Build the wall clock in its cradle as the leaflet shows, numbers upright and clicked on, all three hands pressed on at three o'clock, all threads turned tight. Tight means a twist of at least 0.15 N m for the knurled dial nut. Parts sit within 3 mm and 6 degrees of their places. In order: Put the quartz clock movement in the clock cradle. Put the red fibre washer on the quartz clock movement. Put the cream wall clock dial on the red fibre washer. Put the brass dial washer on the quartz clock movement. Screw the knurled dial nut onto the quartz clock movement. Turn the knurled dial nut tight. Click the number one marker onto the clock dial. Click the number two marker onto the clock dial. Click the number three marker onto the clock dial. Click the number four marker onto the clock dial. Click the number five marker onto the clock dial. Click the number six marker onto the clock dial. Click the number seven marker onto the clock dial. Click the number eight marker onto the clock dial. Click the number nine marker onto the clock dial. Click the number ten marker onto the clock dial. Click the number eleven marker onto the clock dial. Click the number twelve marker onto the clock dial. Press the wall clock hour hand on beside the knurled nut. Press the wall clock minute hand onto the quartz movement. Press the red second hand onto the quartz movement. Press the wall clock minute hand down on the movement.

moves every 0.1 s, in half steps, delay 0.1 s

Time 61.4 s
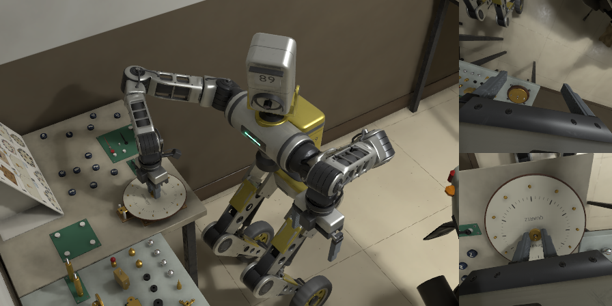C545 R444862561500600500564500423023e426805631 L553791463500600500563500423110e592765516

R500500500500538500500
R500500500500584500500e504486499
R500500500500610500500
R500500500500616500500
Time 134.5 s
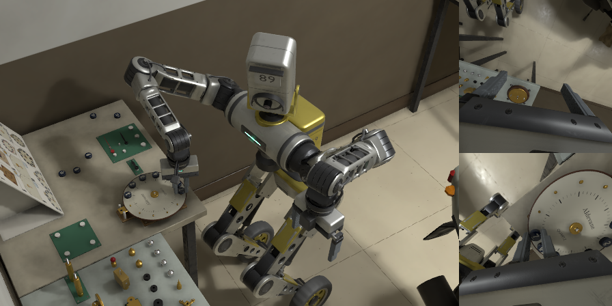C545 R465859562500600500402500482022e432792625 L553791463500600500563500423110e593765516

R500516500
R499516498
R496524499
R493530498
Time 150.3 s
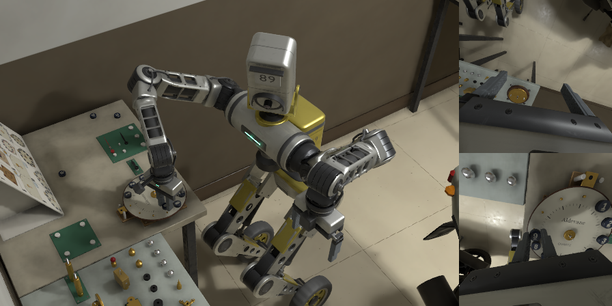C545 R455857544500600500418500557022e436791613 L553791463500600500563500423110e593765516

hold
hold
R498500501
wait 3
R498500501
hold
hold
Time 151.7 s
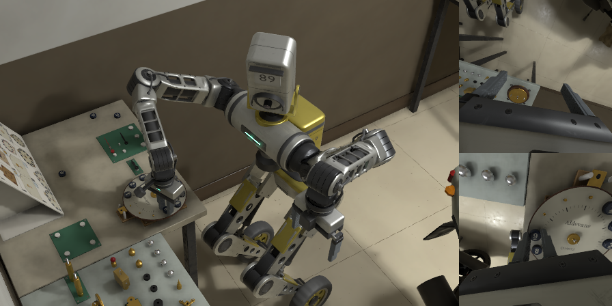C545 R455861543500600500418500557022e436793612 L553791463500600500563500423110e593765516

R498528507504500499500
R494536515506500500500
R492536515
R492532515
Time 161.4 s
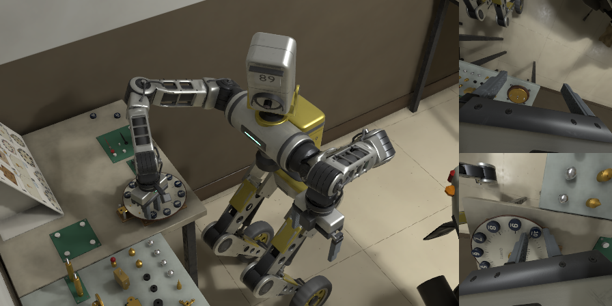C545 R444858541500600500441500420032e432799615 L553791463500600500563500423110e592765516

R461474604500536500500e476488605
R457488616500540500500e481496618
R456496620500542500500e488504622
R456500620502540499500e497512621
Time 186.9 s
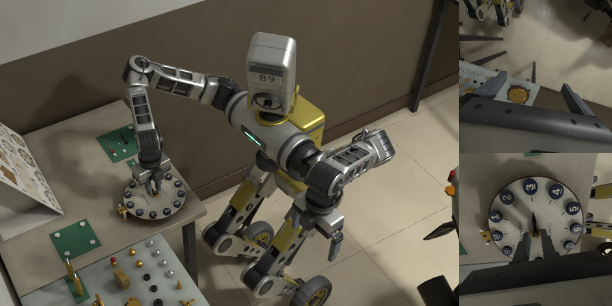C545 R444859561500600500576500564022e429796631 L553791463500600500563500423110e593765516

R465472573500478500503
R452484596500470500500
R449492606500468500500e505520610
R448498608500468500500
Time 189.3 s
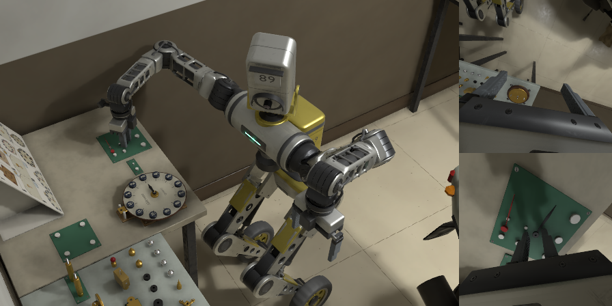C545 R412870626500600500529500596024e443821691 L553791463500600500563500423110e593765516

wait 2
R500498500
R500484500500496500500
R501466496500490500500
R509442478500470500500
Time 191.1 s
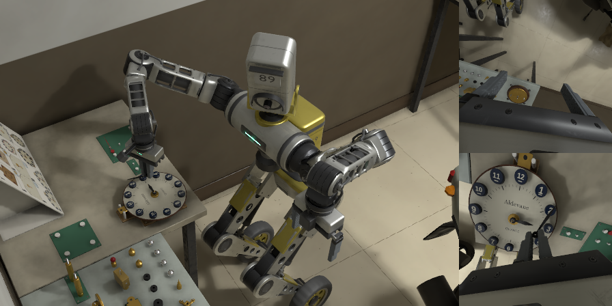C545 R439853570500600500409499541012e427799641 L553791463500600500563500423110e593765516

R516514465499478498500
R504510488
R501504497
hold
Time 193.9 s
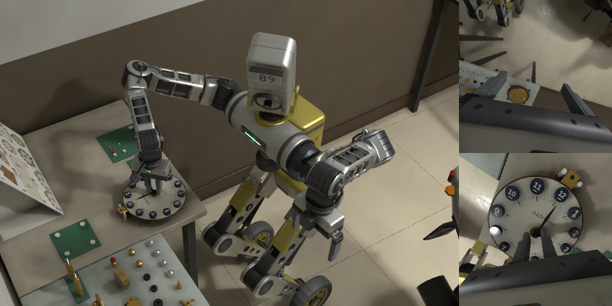C545 R444859561500600500402500522022e427800631 L553791463500600500563500423110e592765516

R500498500
R499486503500504500500
R492472509498514501500
R471472533494544502500
R450482559492576503503
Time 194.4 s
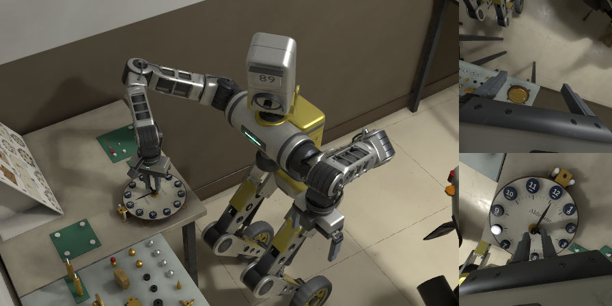C545 R443855563499600499404500529022e428799633 L553791463500600500563500423110e592765516

R436492579491594505500
R431496584492602509500
R432498586495604510500e514504586
R430500587497604509500e517506576
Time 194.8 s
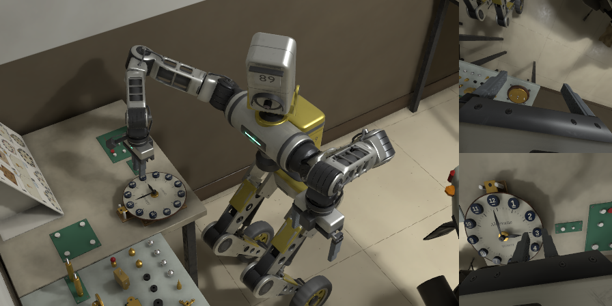C545 R429853579493600495446500584025e428800651 L553791463500600500563500423110e592765516

R429500589497604511500
R429502591500604513500
R431504591504604511500
R433510590506604511500
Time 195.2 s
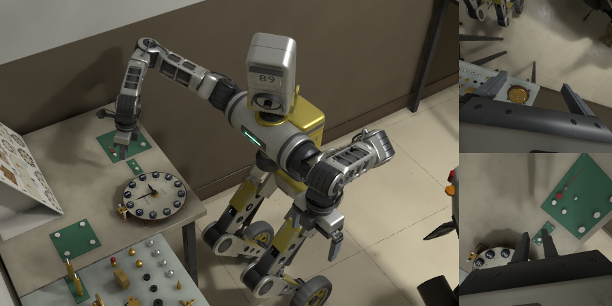C545 R412854601483598505529500596025e432804669 L553791463500600500563500423110e592765516

R440524584508602510500e508510523
R450538572508592510500
R472542541506562506500
R491538516503534503500
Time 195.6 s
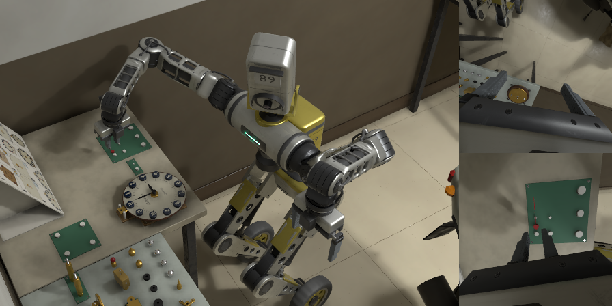C545 R402860615485597519578500562025e433806672 L553791463500600500563500423110e592765516

R499522503
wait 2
R500500500500500500500
R500502500
R499512498
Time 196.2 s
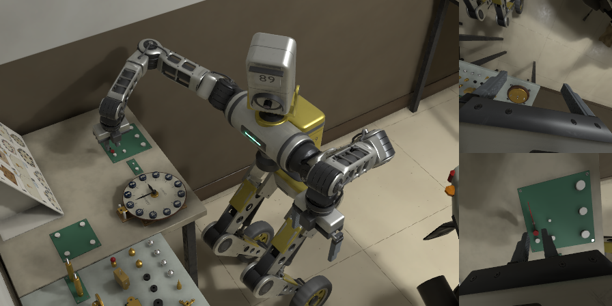C545 R402864615486597521583500555025e432808672 L553791463500600500563500423110e592765516

R499524498
R500528500
R500524500
R500514500
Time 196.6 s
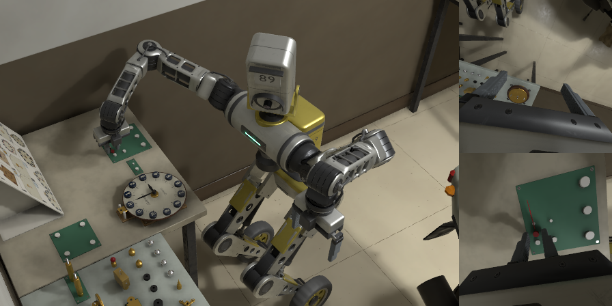C545 R402868615486597521584500555025e432809672 L553791463500600500563500423110e592765516

R500504500500500500475
hold
hold
hold
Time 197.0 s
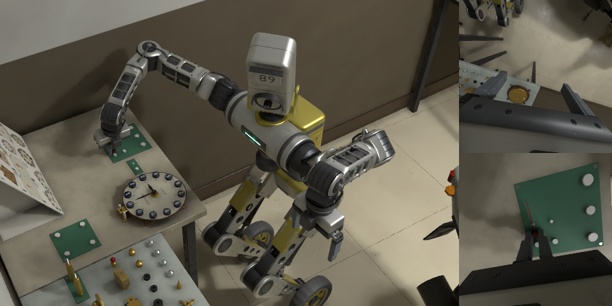C545 R402869615486597521584500555012e432809672 L553791463500600500563500423110e592765516

R500498500
R499482498498498501500
R504462494497488499500
R518438473496464495500
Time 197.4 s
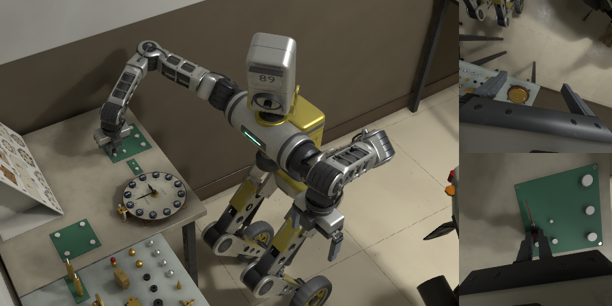C545 R401868615486597521583500555012e432809672 L553791463500600500563500423110e592765516

R537426446494440494500
R559440417492424490500e496464470
R576468401494420487500e490462453
R582488392494418487500
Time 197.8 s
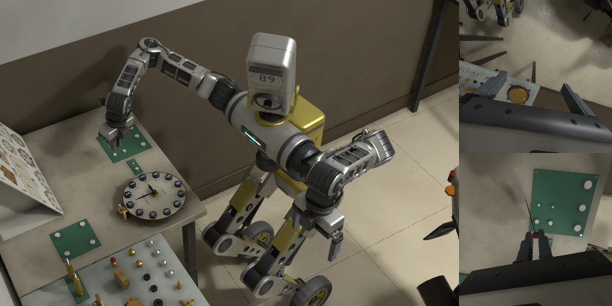C545 R409855605484598511556500583012e432804669 L553791463500600500563500423110e592765516

R585498389496418487500
R585502389497418486500
R586502391499418485500
R583502396501422485500e494486394
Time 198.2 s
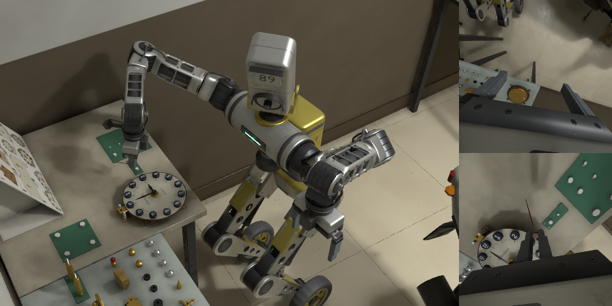C545 R427853582490599500498499600012e429799653 L553791463500600500563500423110e592765516

R576504405504428486500e499492397
R554510433503450491500e502500423
R528516465501472496500
R510512486
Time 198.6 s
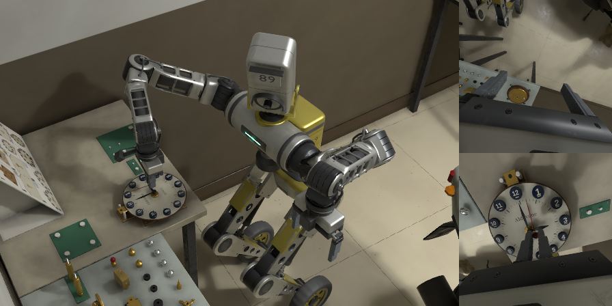C545 R443854563499600501450499587012e428797633 L553791463500600500563500423110e593765516

hold
R500500500500500500500
hold
R498502501
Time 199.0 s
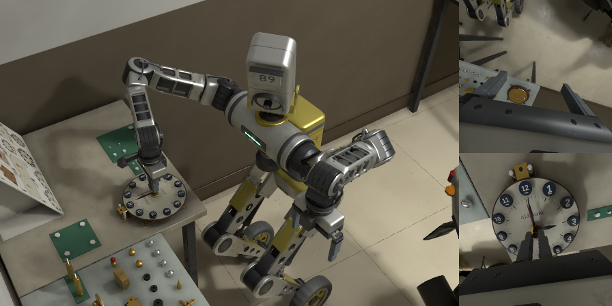C545 R444855561500600500446500584012e428797631 L553791463500600500563500423110e593765516

R498510501
R498514501500502500500
R500510500
hold
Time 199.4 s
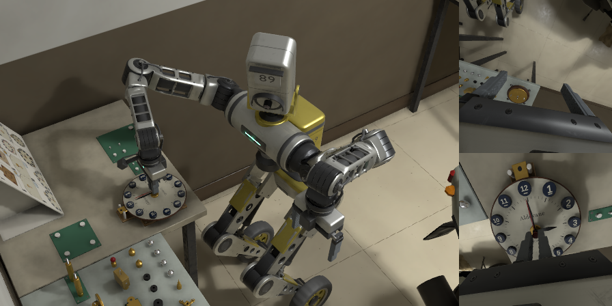C545 R444857561500600500447500585012e428798631 L553791463500600500563500423110e592765516

R500502500
hold
R498504501
R499518503502500499500
R499532504504500499500
R499534504
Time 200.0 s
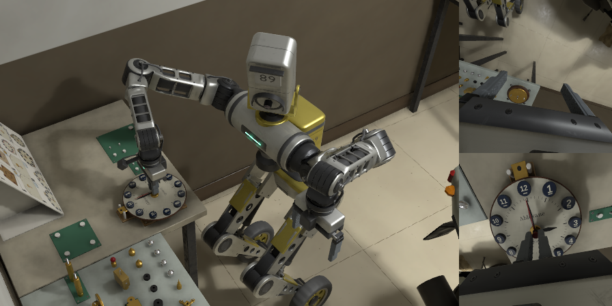C545 R444858561500600500447500585012e428799631 L554790463500600500563500423110e592765516

R499530504
R499516503502500499500
R498502501500500500500
R498498501
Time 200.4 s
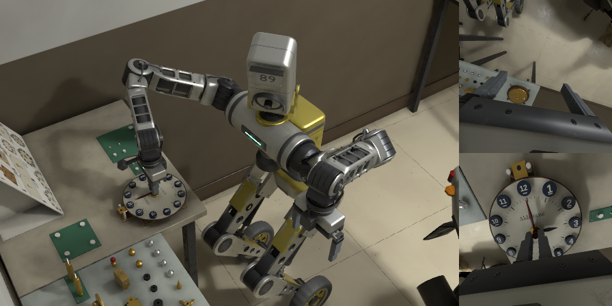C545 R444858561500600500447500585012e428799631 L553791463500600500563500423110e593765516

hold
hold
hold
R500498500500500500510
hold
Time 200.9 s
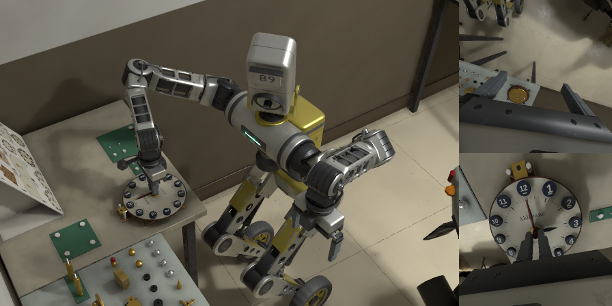C545 R444858561500600500447500585015e428799631 L553791463500600500563500423110e592765516

hold
R500500500
R500492500
R500476500
R503452501500500500538
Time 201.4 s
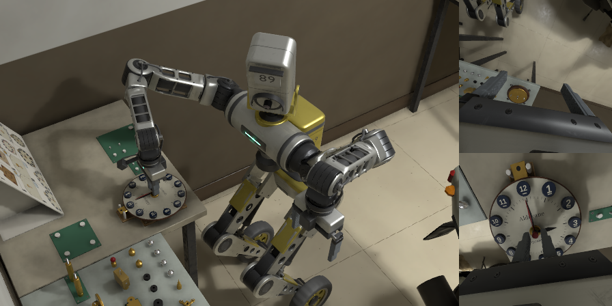C545 R444857561500600500447500585022e428799631 L553791463500600500563500423110e592765516

R504426507
R517408524
R532400546e519454538
R545410565e520458552
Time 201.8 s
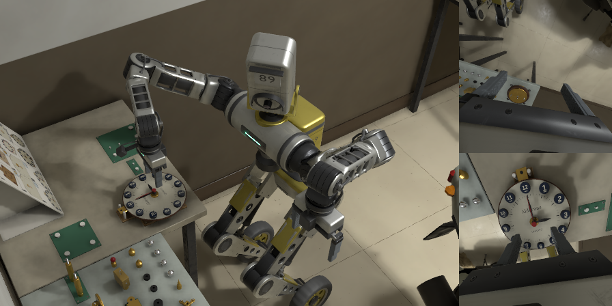C545 R445843563500600500447500585060e430793634 L553791463500600500563500423110e592765516

R551428578e518470559
R547452571
R536472551
R521488531
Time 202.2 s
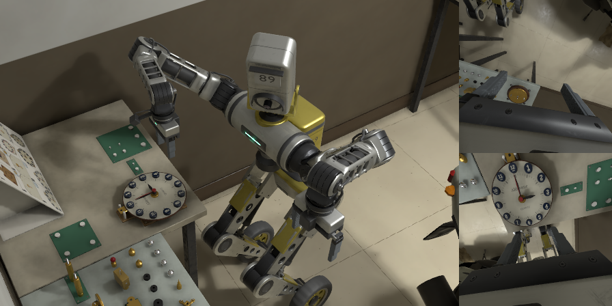C545 R455827578500600499447500584060e434786645 L553791463500600500563500423110e592765516

hold
hold
R500502500
hold
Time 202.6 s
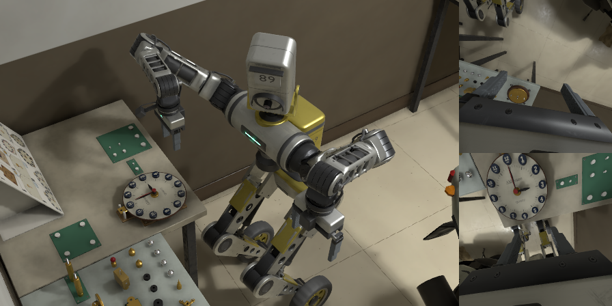C545 R458825582500600500447500585060e434786648 L553791463500600500563500423110e592765516

hold
hold
hold
hold
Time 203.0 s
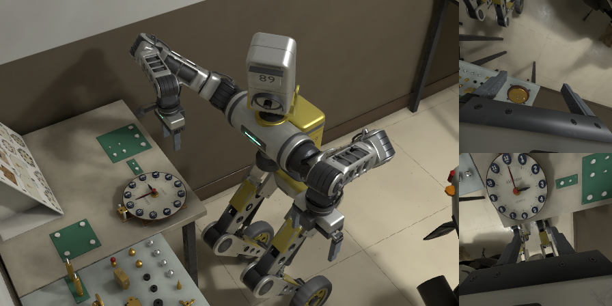C545 R458825582500600500447500585060e434786648 L553791463500600500563500423110e592765516

hold
hold
hold
hold
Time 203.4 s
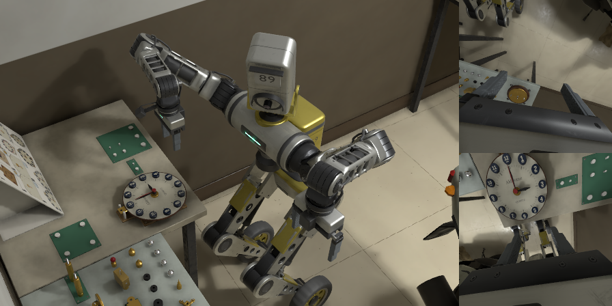C545 R458825582500600500447500585060e434786648 L553791463500600500563500423110e592765516

done
